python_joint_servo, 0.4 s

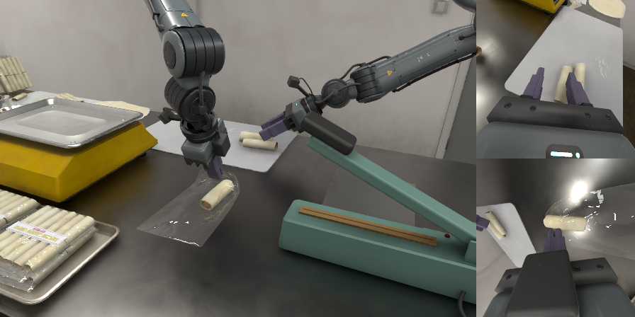R joints 72 -1 -112 48 -77 22 56, 437 -41 72, -43 4 -90, 89 -10 -43, 2. L joints 35 49 -116 118 14 -11 -156, 169 5 71, 14 -83 -54, -99 -16 0, 45. Torso joints 617. Base. Camera 1076 210 433, -86 -27 -43, -30 95 1
right.servo_j([1.264, -0.018, -1.955, 0.831, -1.342, 0.391, 0.973])
right.gripper.move(0.002)
left.servo_j([0.604, 0.858, -2.025, 2.060, 0.245, -0.184, -2.725])
left.gripper.move(0.045)
torso.move(0.617)
base.move(0.000, 0.000, 0.000)

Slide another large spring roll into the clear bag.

right.servo_j([1.264, -0.019, -1.956, 0.830, -1.343, 0.392, 0.972])
right.gripper.move(0.000)
left.servo_j([0.674, 0.854, -2.063, 2.048, 0.093, -0.106, -2.757])
